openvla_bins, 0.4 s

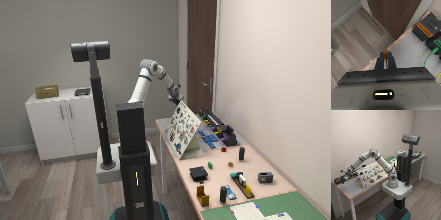R 111 -46 2068, 25 56 79, 91 13 -39, 11. Base. Camera 900, -3 -92 -39

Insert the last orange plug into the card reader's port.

177 125 133 129 181 149 1 128 128 128
